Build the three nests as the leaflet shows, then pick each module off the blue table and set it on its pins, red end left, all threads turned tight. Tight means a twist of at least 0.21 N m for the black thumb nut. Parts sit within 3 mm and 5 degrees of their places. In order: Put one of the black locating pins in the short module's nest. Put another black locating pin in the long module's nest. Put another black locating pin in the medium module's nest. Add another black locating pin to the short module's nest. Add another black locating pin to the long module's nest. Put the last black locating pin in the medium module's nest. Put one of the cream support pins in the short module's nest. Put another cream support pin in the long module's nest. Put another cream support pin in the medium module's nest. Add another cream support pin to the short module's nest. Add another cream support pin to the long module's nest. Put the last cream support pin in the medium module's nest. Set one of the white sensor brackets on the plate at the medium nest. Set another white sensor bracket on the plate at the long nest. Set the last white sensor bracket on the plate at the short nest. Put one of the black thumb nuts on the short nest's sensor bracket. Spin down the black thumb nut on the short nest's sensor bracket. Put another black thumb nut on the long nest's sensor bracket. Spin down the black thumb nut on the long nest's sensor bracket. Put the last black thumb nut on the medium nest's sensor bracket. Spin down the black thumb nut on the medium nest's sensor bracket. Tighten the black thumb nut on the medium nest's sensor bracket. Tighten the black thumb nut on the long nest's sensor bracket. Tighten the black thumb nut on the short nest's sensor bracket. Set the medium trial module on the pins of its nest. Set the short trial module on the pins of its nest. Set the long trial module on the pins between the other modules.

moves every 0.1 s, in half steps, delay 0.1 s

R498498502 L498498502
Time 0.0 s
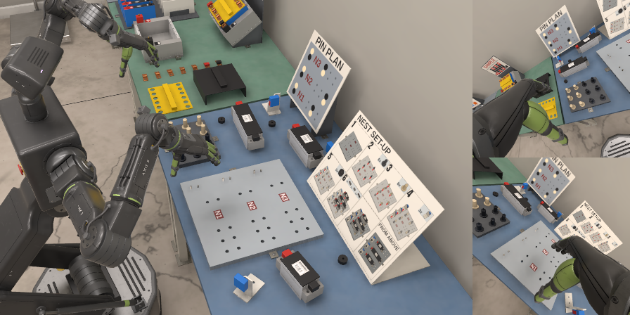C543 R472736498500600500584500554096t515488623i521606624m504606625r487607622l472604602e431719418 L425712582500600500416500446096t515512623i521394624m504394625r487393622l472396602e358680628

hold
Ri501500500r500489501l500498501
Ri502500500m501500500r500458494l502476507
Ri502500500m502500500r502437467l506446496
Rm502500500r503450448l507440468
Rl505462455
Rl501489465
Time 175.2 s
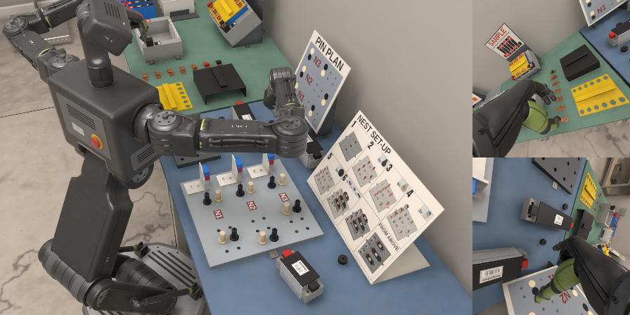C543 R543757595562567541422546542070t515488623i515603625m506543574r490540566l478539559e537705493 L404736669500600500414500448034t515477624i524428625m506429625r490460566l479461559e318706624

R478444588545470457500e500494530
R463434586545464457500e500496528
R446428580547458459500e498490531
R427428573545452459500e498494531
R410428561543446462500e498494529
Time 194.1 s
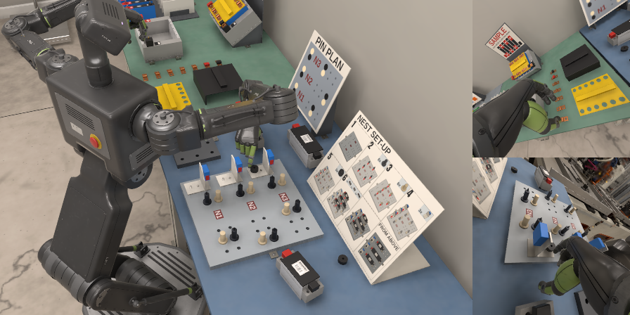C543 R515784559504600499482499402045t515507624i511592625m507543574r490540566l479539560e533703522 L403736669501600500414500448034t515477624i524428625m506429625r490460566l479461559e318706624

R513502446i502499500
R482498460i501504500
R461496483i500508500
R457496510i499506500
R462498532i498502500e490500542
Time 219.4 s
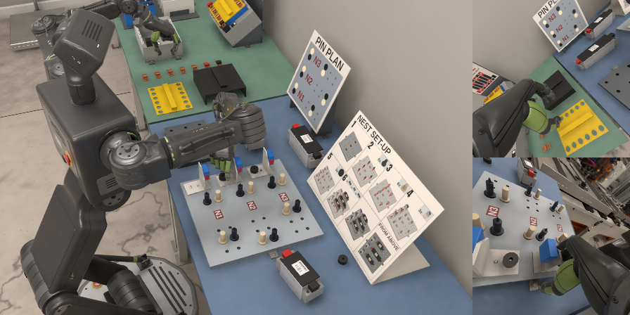C543 R493784542505600499483500401041t515508624i517583626m506544574r490540566l478539560e509704503 L435735647500600500403500474034t515477624i524428625m506429625r490460566l479461559e340706628

R462498530i498502499
R488498544i498495500
R508496545i498491500
R500484526i501486501
R482474504i503487501
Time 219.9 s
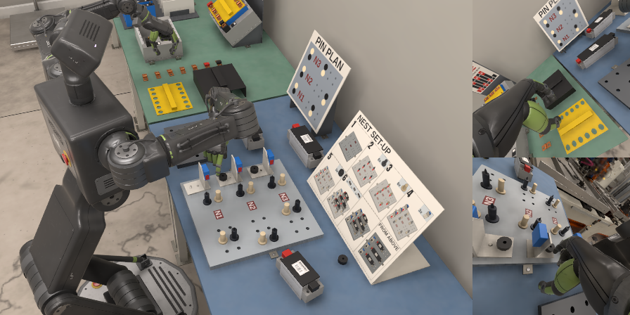C543 R488784550504600499483500402044t515507624i513590624m506544574r490540566l478539560e506706510 L434736648501600500403500474034t515477624i524428625m506429625r490460566l479461559e340706628

R479480495i502497501
Ri501502500
Ri500503500
Ri500502500
hold
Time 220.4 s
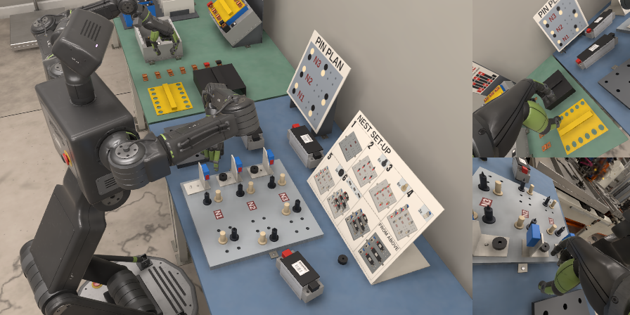C543 R485781550505600499483500401042t515508624i515586625m506544574r490540566l478539560e505704511 L435736647500600500403500474034t515477624i524428625m506429625r490460566l479461559e340706628

hold
hold
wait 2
R515510506
R534520511
R544518500
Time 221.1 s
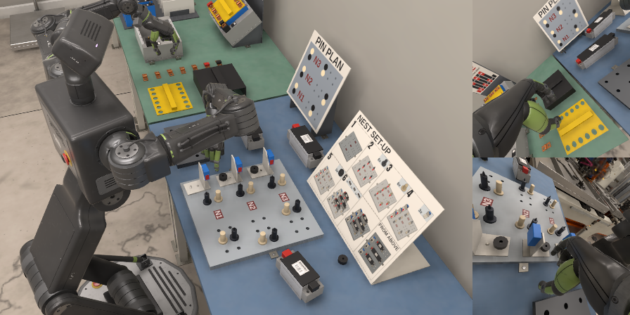C543 R486782550504600499483500401042t515508624i515586625m506544574r490540566l478539560e505705511 L435736647500600500403500474034t515477624i524428625m506429625r490460566l479461559e340706628

R544506480502500500500
R526500458
R505498447
R482498458
R465498479i499506500e500494500
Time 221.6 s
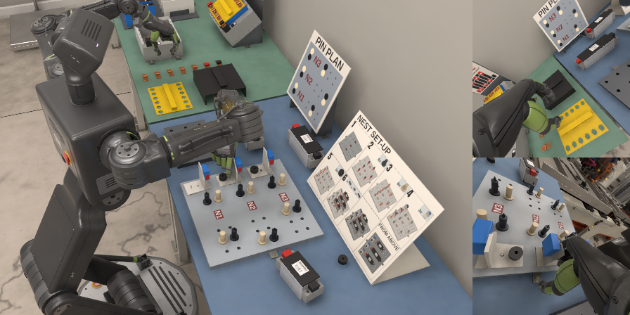C543 R495784545505600500483501401040t515508624i516581625m506544574r490540566l478539560e509705505 L435736647500600500403500474034t515477624i524428625m506429625r490460566l479461559e340706628

R460498502i498505500e490496517
R460498520i497502500
R474498532i497496500
R489496534i498493500
R490486516i500491500
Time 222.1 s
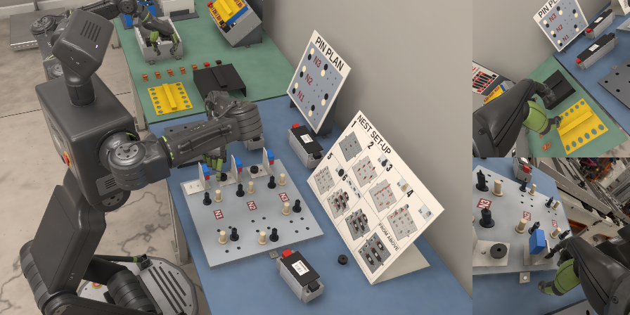C543 R487784545505600499483500401046t515508624i514594625m506544574r490540566l478539560e507704508 L434736647500600500403500474034t515477624i524428625m506429625r490460566l479461559e340707628

R489476491i501491500
R506482459i501498500
R528496440
R528512456
R516522486i501501500
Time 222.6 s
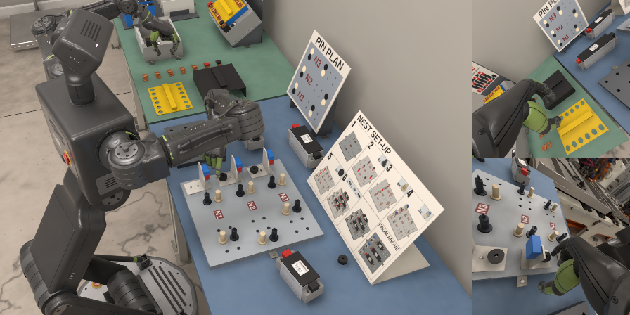C543 R489781541505600500483501401042t515507624i514585625m506544574r490540566l478539560e510702503 L435736647500600500403500474034t515477624i524428625m506429625r490460566l479461559e340707628

R504514512
R497502523
R485498524
R477498523i499497501
R480498529i499492501
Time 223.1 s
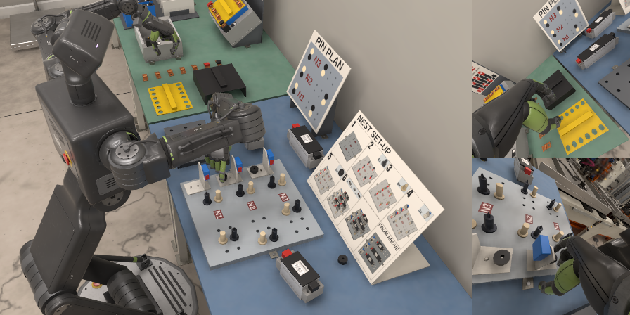C543 R490785542505600499483500401046t515507624i516593624m506544574r490540566l478539560e509704505 L435736647500600500403500474034t515477624i524428625m506429625r490460566l479461559e340707628

R488496532i499489501
R488484516i501487501
R489474491i501490501
R508482458i501499500
R530498437i500503500
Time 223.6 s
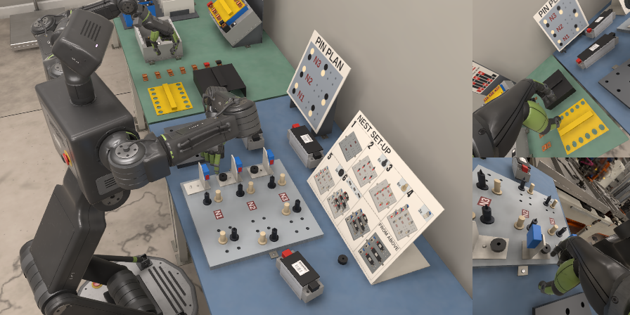C543 R485782547505600499483500401040t515507624i515582626m506544574r490540566l478539560e507704509 L435736648500600499403500474034t515477624i524428625m506429625r490460566l479461559e340707628

R530512453i500504500
R514520486
R504514512
R497502523
R485498524
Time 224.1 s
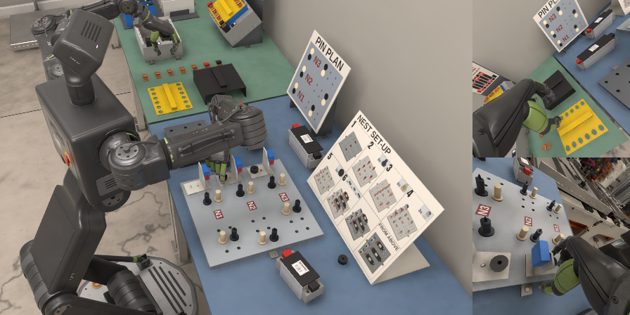C543 R491785540504600500483500401042t515508624i515586626m506544574r490540566l478539560e510704502 L435736647500600500403500474034t515477624i524428625m506429625r490460566l479461559e340707628

R477498523
R480498529i500493500
R488494532i500490500
R488484518i501488500
R491476491i501490500
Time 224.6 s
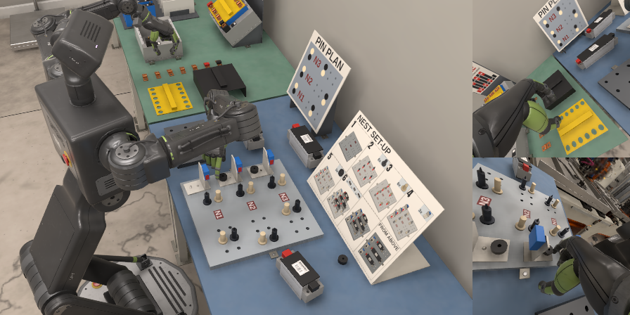C543 R486784547504600499483500401045t515507624i514591625m506544574r490540566l478539560e506706509 L435736647500600500403500474034t515477624i524428625m506429625r490460566l479461559e340707628

R508482458i500498500
R530496437i500503500e526482452
R528512454
R516520486
R504514512
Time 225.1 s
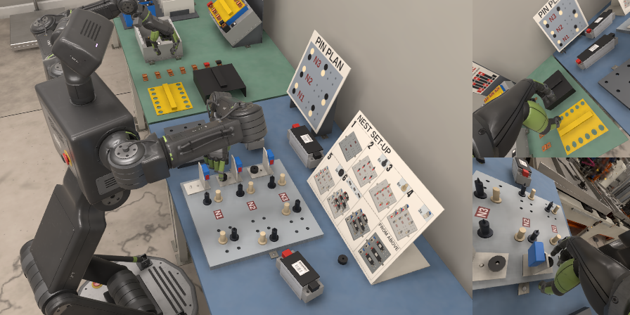C543 R490783539505600500483501401042t515508624i515585625m506544574r490540566l478539560e510702501 L435735647500600500403500474034t515477624i524428625m506429625r490460566l479461559e340706628

R497502523
R485498524
R477498523i500497501
R480498529i499493501
R488496532i499489501
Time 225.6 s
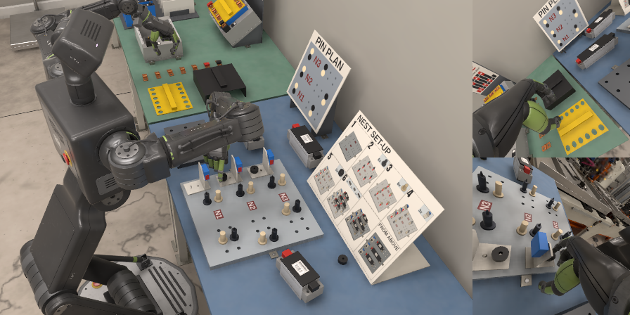C543 R488785543504600499483500401046t515508624i516594624m506544574r490540566l478539560e508705506 L435736647500600500403500474034t515477624i524428625m506429625r490460566l479461559e340706628

R488484516i500487501
R489474491i502487501
R508482458i501499500
R530498439i500503500
R528512456i500505500
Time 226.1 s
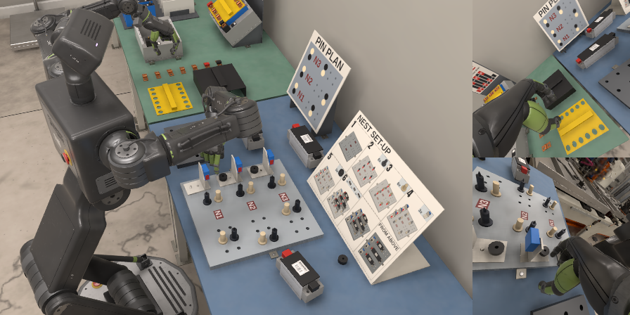C543 R486781544505600499483500401040t515507624i515582625m506544574r490540566l478539560e508703506 L435736648500600499403500474034t515477624i524428625m506429625r490460566l479461559e340706628

R514520486
R505514509i500501500
R499504522
R485498524
R475498524
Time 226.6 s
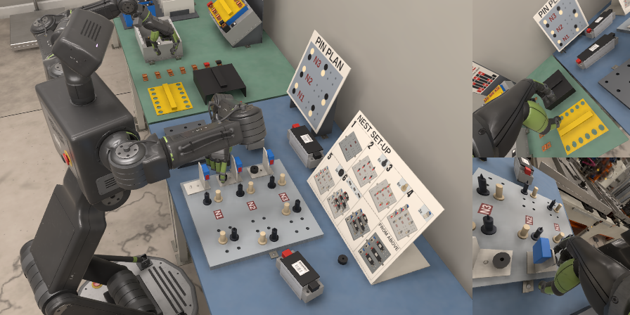C543 R491785541505600499483500401044t515508624i515590625m506544574r490540566l478539560e509704503 L435736647500600500403500474034t515477624i524428625m506429625r490460566l479461559e340706628

R480496529i499492500
R489494534i499489501
R488484530i500486501
R488474518i502488501
R491478505i501498500
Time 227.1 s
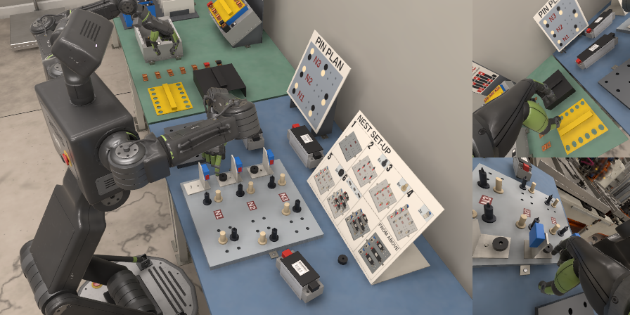C543 R486783549504600499483500401042t515507624i514585625m506544574r490540566l478539560e506705510 L435736647500600500403500474034t515477624i524428625m506429625r490460566l479461559e340706628

Ri500503500
Ri500505500
hold
R500496498t500506500i500495500
R500482498t500501500i500497500
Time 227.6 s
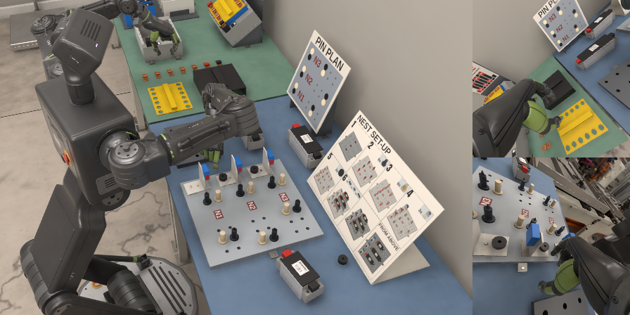C543 R485781550504600500483500401042t515508624i515586625m506544574r490540566l478539560e505704511 L435736647500600500403500474034t515477624i524428625m506429625r490460566l479461559e340706628

R501464496t500510500i500491500m500500499r500500499l500500499
R510446486500498502500t500504500i500496500m499500500r500500501l501500500
R521436475500496502500t500504500i500495500m500500501r500500501
R541440458500492502500t500503500i500497500m500500501e518452455
R557452442500488502500t500507499i500492499m500500499r500500499l500500499e518442443
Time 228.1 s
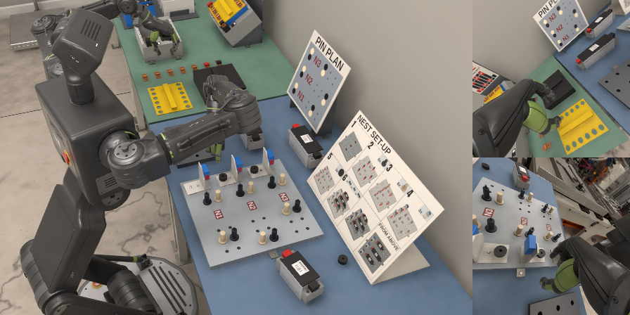C543 R488770547504600500485500401030t515515624i515578625m506544574r490540566l479539560e507697506 L435736647500600500403500474034t515477624i524428625m506429625r490460566l479461559e340706628

R569468430501486504500t501519497i502481496m500500497r500500497l500500497e521454432
R573482427501484504500t500503500i500496500m500500499r500500499l500500499e522476426
R574492423499484504500t499495501i499507501m500500501r500500501l500500501
R574498423499484504500t499490502
R574502425498484502500
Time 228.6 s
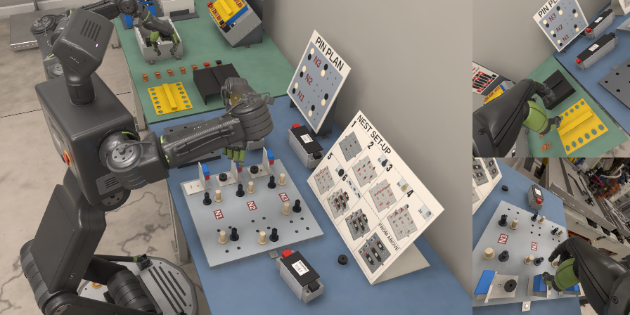C543 R506763530501600501498501400018t515523624i516569625m506543573r490540565l479539559e513688486 L435736647500600500403500474034t515477624i524428625m506429625r490460566l479461559e340706628

R574506425500484502500
R574510423500484502500
R572512423498484502500e503504435
R574516425498484502500e500504439
R575516427498484502500e498510442
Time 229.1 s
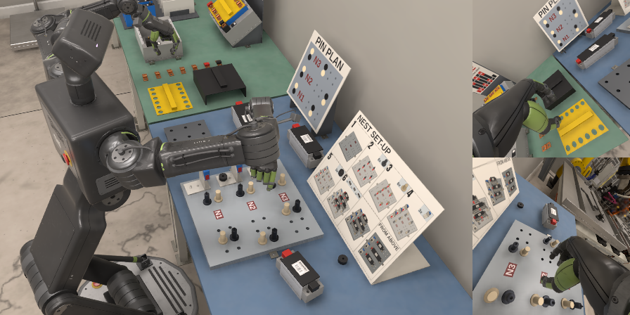C543 R527765509497600501514501401026t515518625i515575625m506543574r490540566l479539560e516689465 L435736647500600500403500474034t515477624i524428625m506429625r490460566l479461559e340706628

R574518425498484502500e498522440
R572520425500484502500e497522446
R572524425500484502500e493514452
R573524427498484502500e493512461
R573524429498484502500e495524466
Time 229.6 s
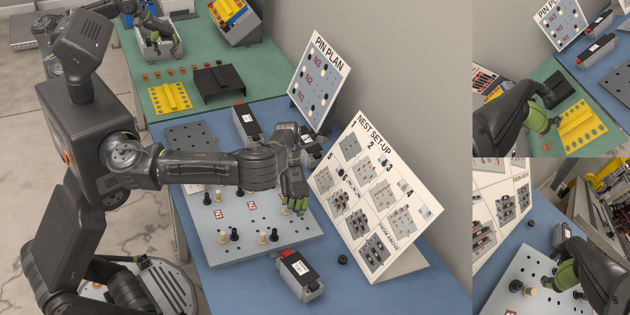C543 R547771489494600500529501404026t515518625i515575625m506543574r490540566l479539560e515693449 L435736647500600500403500474034t515477624i524428625m506429625r490460566l479461559e340706628

R573526427498484502500e495534464
R571528428500484502500e496538468
R571528430500484500500e495528477
R566528434500486500500e498530486
R559526443498488500500e499530494
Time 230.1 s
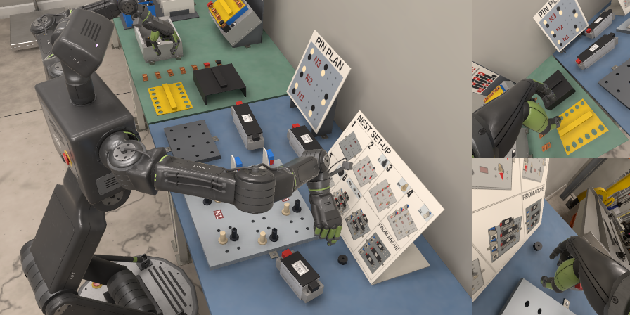C543 R567779470491600497543502410026t515518625i515575625m506543574r490540566l479539560e513701441 L435736647500600500403500474034t515477624i524428625m506429625r490460566l479461559e340706628

R545524457498490500500
R529518474500492498500
R513508490
R502500498
hold
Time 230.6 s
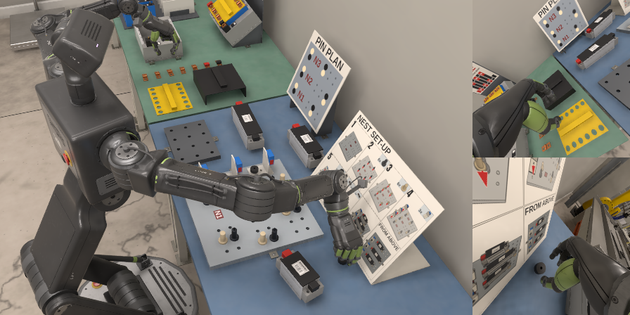C543 R578785460490599496550501414026t515518625i515575625m506543574r490540566l479539560e513706440 L435736647500600500403500474034t515477624i524428625m506429625r490460566l479461559e340706628

hold
hold
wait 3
R496496501
hold
R498498500
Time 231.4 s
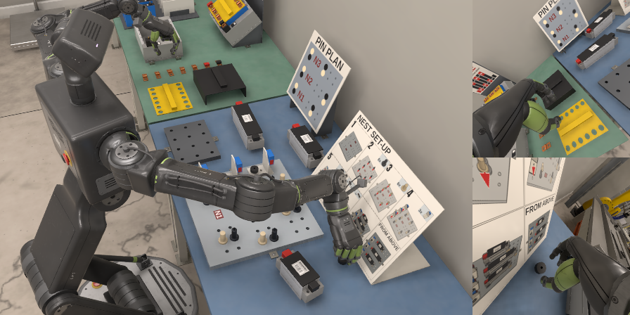C543 R578785460491599496550501414026t515518625i515575625m506543574r490540566l479539560e513706440 L435736647500600500403500474034t515477624i524428625m506429625r490460566l479461559e340706628

hold
R502504502
R505512505
R505522507
R503528504
R500522500
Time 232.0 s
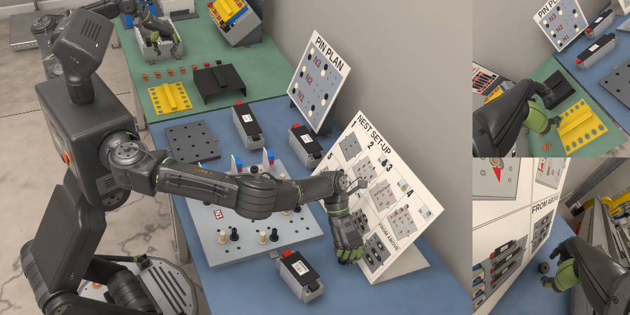C543 R579788461491599496550501414026t515518625i515575625m506543574r490540566l479539560e514707443 L435736647500600500403500474034t515477624i524428625m506429625r490460566l479461559e340706628

R498510498
hold
hold
hold
Rt500508500i500495500
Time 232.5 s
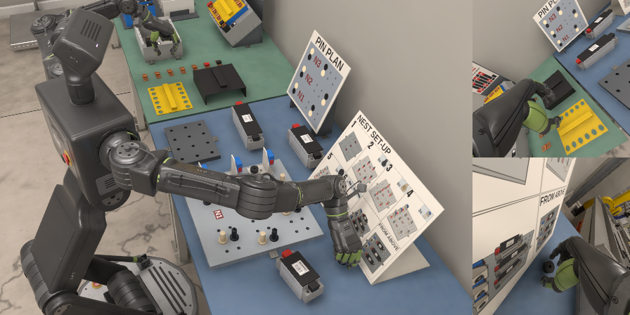C543 R579791461491599496550501413026t515518625i515575625m506543574r490540566l479539560e514709444 L435736647500600500403500474034t515477624i524428625m506429625r490460566l479461559e340706628

hold
Rt500508499i500495500
Rt500506499i500495500
Ri500495500
Rt500503500i500495500
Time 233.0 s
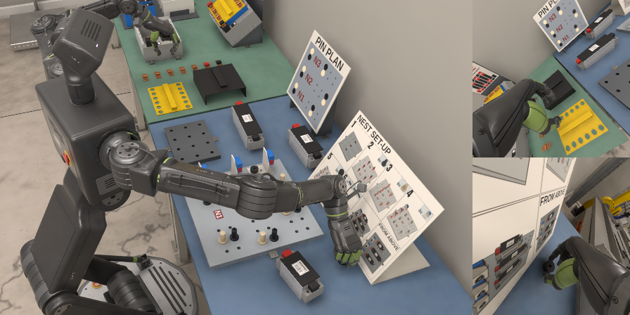C543 R579791461491599496550501413013t515528624i515569625m506543574r490540566l479539560e514709444 L435736647500600500403500474034t515477624i524428625m506429625r490460566l479461559e340706628

Rt500499500i500499500
Rt501504499i501495499m500500499r500500499l500500499
Rt501509498i501491498m500500497r500500497l500500497
Rt501511497i501490497
R496488501m500500497r500500497l501500497
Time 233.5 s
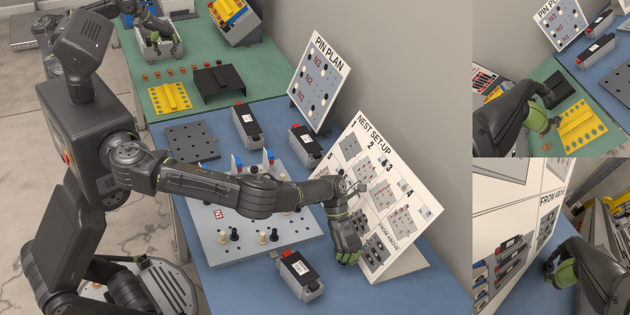C543 R579791461491599496550501413011t515529624i515566625m506543572r490540564l479539558e514709444 L435736647500600500403500474034t515477624i524428625m506429625r490460566l479461559e340706628

R493474505t500511497i501489497m500500497r500500497l501501498
R480460519m500500497r500500497l501501498
R463456539m500500497r500500497l500500498
R447456556500498502500
R435456568500496502500m500500497r500501497l500500498
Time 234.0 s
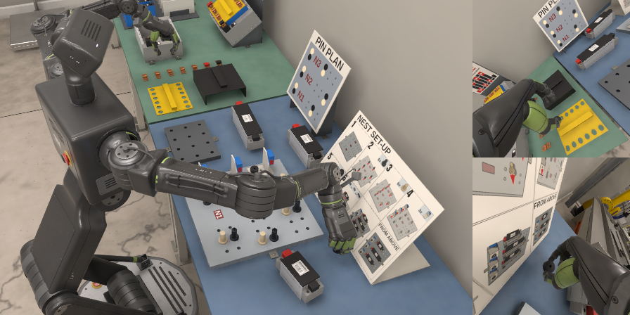C543 R573783468491600496550501414010t515530624i515566625m506544567r491540560l479540554e514705441 L435736647500600500403500474034t515477624i524428625m506429625r490460566l479461559e340706628

R427460573500496500500
R425464571500496500500m500500497l500501498
R421466570500496502500m500501498r499501499e505478522
R419468568500496502500
R416470564
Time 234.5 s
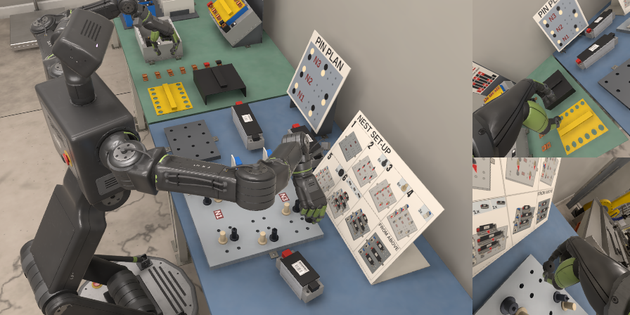C543 R553773487491600495554501416011t515530624i515566625m506544564r490541557l478541552e514700443 L435736647500600500403500474034t515477624i524428625m506429625r490460566l479461559e340706628

R414474562500496502500m500501499r500501499l500501499
R411474561
R409476559500496502500e507474550
R407478557502496500500e504460558
R404478554502496500500e499452567
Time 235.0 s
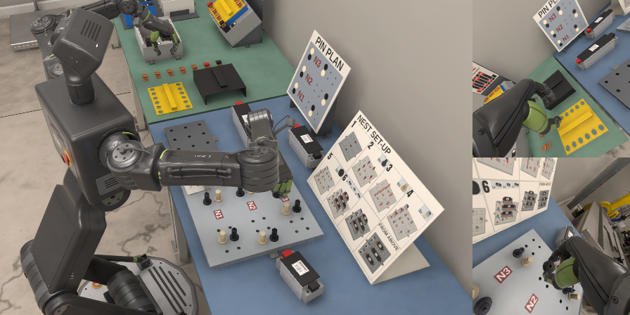C543 R530766503492600495557501418011t515530624i515566625m506545562r490542556l478542551e516695453 L435736647500600500403500474034t515477624i524428625m506429625r490460566l479461559e340706628

R402480548500496502500e497458567
R401482544e492458574
R401486542500496502500e490464574
R399488540e487474579
R396492537500496502500e478466586
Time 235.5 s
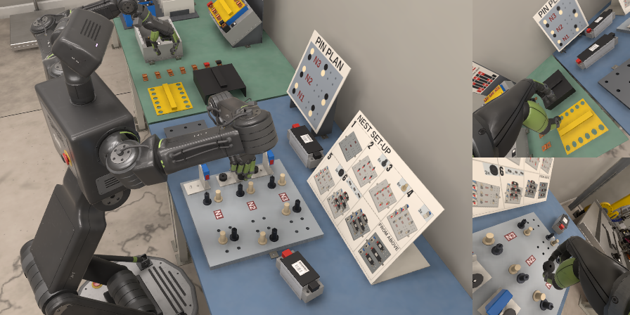C543 R503761516492600495560501420011t515530624i515566625m506545562r490542556l478542551e514683472 L435736647500600500403500474034t515477624i524428625m506429625r490460566l479461559e340706628

R395494533500496502500e472470589
R393500529500496502500e470488591
R392510525e468502591
R402522520502498502500
R417534514500496502500
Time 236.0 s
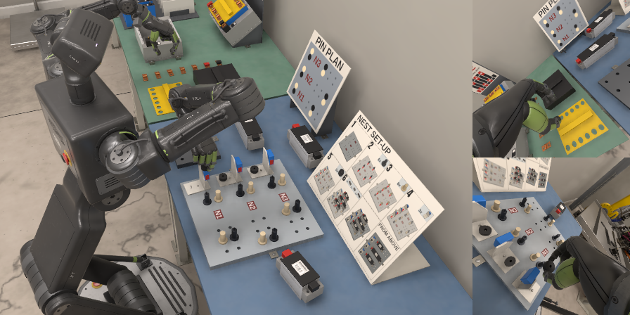C543 R474762524492600494563501422011t515530624i515566625m506545562r490542556l478542551e507678496 L435736647500600500403500474034t515477624i524428625m506429625r490460566l479461559e340706628

R443550508e486552560
R470566504
R490566499
R500552498502500500500
R500532498
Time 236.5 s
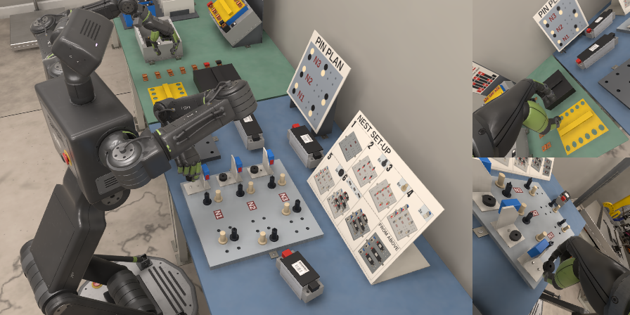C543 R464777526491599494564501423011t515530624i515566625m506545562r490542556l478542551e503690511 L435736647500600500403500474034t515477624i524428625m506429625r490460566l479461559e340706628

hold
hold
R499498496
hold
R502502498
R502508498
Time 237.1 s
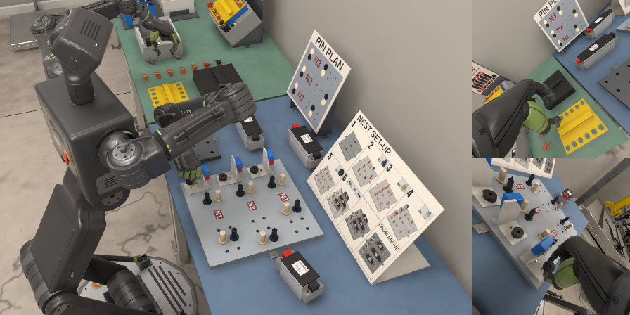C543 R463780526492600495564501423011t515530624i515566625m506545562r490542556l478542551e503693512 L435736647500600500403500474034t515477624i524428625m506429625r490460566l479461559e340706628

R499510496
R497508496
R500506498
R500506498
R499506496
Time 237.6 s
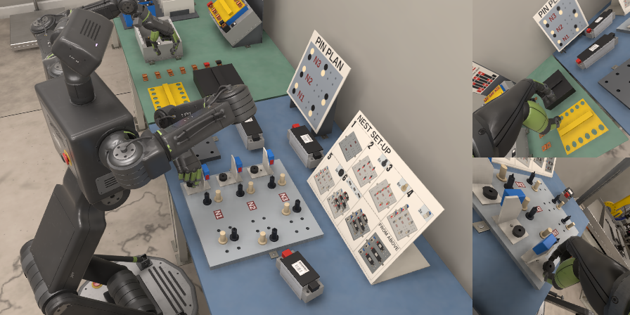C543 R464782526492600495564501423011t515530624i515566625m506545562r490542556l478542551e503695513 L435736647500600500403500474034t515477624i524428625m506429625r490460566l479461559e340706628

R499506496
R500506498
R500504498
R499502496
hold
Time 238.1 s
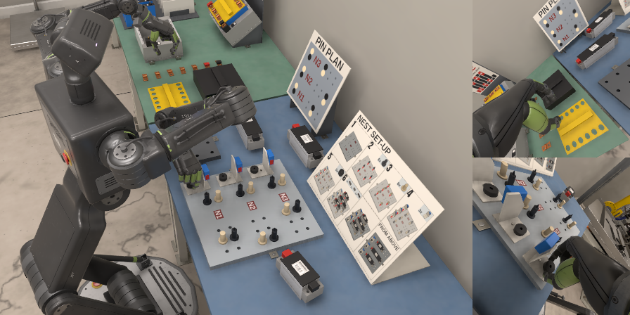C543 R463784526492600495564501423011t515529624i515566625m506545562r490542556l478542551e503696513 L435736647500600500403500474034t515477624i524428625m506429625r490460566l479461559e340706628

hold
R499502496500510500500t500515496i503485496r500501500
R499502496500522500500t500516495i503484495
R499502496500530502500
R499502496500532502500
R499500496500532500500
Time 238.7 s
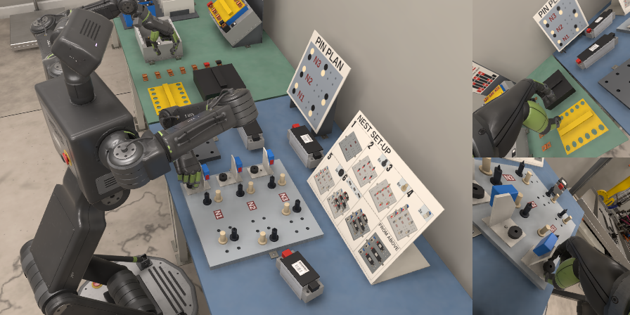C543 R464784526491599496550501413011t513529624i516565625m506545562r490543556l478542551e504697512 L435736647500600500403500474034t515477624i524428625m506429625r490460566l479461559e340706628

R499500496500534500500t503517495
R499502496502534500500
R499502496502532500500
R497500496500532502500e515518478
R497502496500532502500e519528473
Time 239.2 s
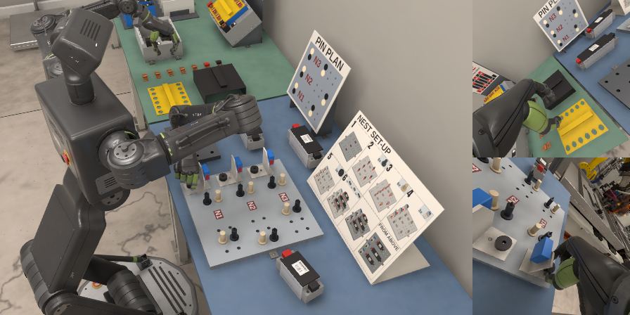C543 R464784526490600498522501402011t513529624i516565625m506545562r490543556l478542551e507699507 L435736647500600500403500474034t515477624i524428625m506429625r490460566l479461559e340706628

R499502496500532500500
R499502496500528500500
R497502496500516500500
Rt504517495
hold
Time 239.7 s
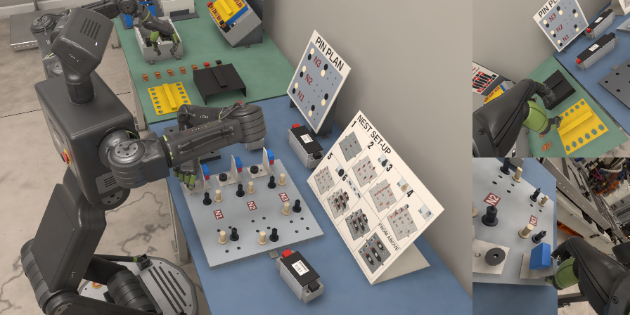C543 R464784526490599500500500400011t514529624i516565625m506545562r490543556l478542551e510703502 L435736647500600500403500474034t515477624i524428625m506429625r490460566l479461559e340706628

hold
R499500496t501509498i500493498
Rt499500500i500499500
R499498496t499498500i500502500
R497496496t500496500i501504500
R498490498t500489500i500511500m500499503r500499502l500499501
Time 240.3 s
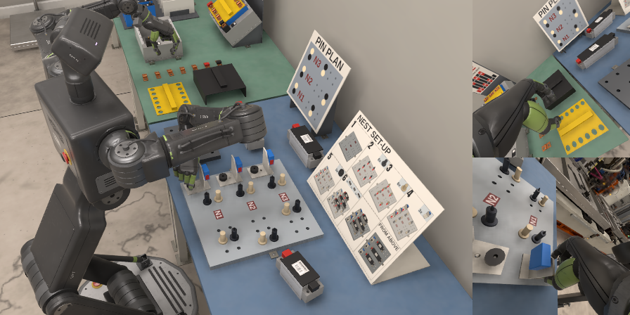C543 R464784526490599500500500400014t514527624i516566625m506545562r490543556l478542551e510703502 L435736647500600500403500474034t515477624i524428625m506429625r490460566l479461559e340706628

R500482500t501479500i500519501m500499506r500500504l501497503
R499482504502502498500t501484500i499516500r500499503l500499504
R495486509501506496500m500500506r500498506l500499503
R491492519499508494500m500500505l500500505
R490496528499510492500m500499505r500500503
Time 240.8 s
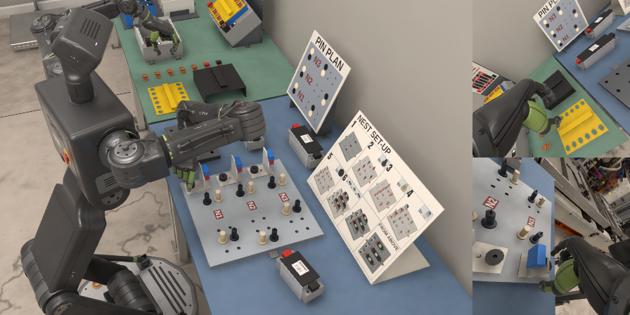C543 R463780527491600501498501400042t515508624i515586625m506544569r490541561l478540554e510700503 L435736647500600500403500474034t515477624i524428625m506429625r490460566l479461559e340706628

R487498534501512490500r500500502l501500504
R485500536500514488500r500500502
R486500532501512490500
R489498526501510492500
R493498519499508494500
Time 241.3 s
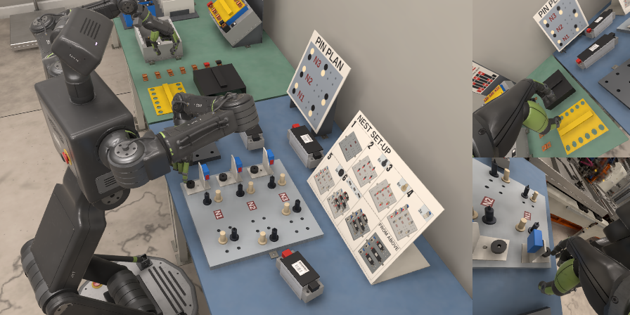C543 R460780537501600500487500401043t515507624i515586625m506543574r490541565l479539560e504701512 L435736647500600500403500474034t515477624i524428625m506429625r490460566l479461559e340706628

R495498511499504496500
R497498505
hold
hold
hold
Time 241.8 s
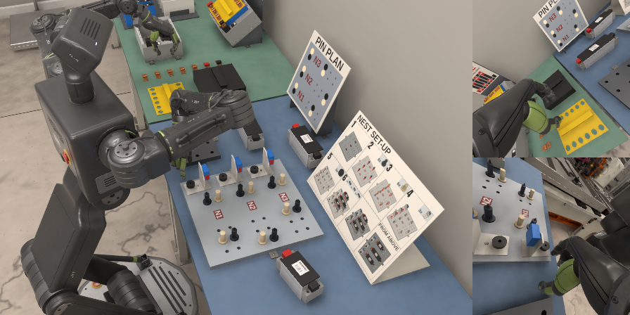C543 R459780540504600499484500401043t515507624i515586625m506543574r490541565l479539560e502701515 L435736647500600500403500474034t515477624i524428625m506429625r490460566l479461559e340706628

hold
hold
R501500494
hold
R501498496
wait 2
R517506508500502498500
